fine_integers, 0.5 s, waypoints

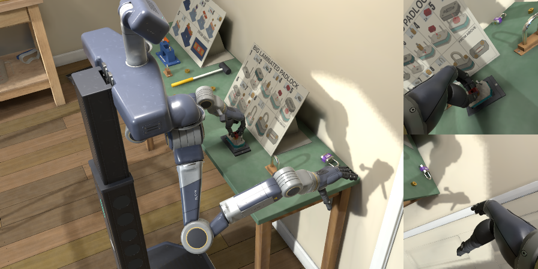R 496 -433 183, 50 -29 -82, 84 39 37, 96, tips 15 -12 123, 21 106 124, 4 106 125, -13 107 122, -28 104 102. L 415 101 61, 2 0 -100, -100 4 -2, 9, tips 16 -34 124, 23 -59 125, 5 -57 125, -10 -43 56, -22 -42 51. Base. Camera -299 -1254 1346, 30 71 -64, 90 -42 -5
49630,-43346,18327,14603,20700,730,9600,1499,-1207,12305,2111,10566,12423,395,10634,12532,-1255,10671,12162,-2816,10438,10222,41505,10097,6065,-21716,22544,-248,883,1579,-3442,12430,2312,-5915,12515,544,-5735,12525,-1009,-4303,5592,-2177,-4194,5064,0,0,0

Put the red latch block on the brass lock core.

49638,-43372,18311,14601,20701,725,9600,1492,-1200,12307,2112,10562,12425,393,10631,12533,-1256,10666,12164,-2816,10434,10224,41447,10108,5343,-21720,22536,-248,0,1728,-5195,11809,2267,-5122,12237,517,-4785,12067,-1021,-4329,5576,-2137,-4195,5059,-15,16,1
